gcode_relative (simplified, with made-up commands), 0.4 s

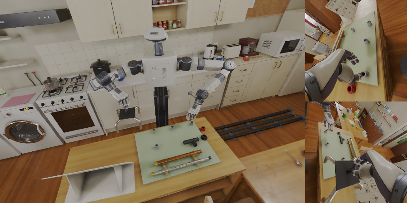R 485 -251 367, 2 3 -100, 45 89 4, 10, tips 13 37 126, 22 62 127, 3 61 127, -10 40 66, -21 39 59. L 357 237 97, 0 0 -100, -69 72 0, 36, tips 15 -21 124, 23 -72 125, 6 -72 125, -10 -40 66, -22 -39 60. Base. Camera 1212 -19 927, -80 -5 -59, -1 100 -8

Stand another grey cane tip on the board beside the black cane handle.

T1 G91 G1 X0.0 Y0.0 Z0.0 A0.0 B0.0 C0.0 S0.0
T2 G91 G1 X-1.7 Y10.5 Z-43.3
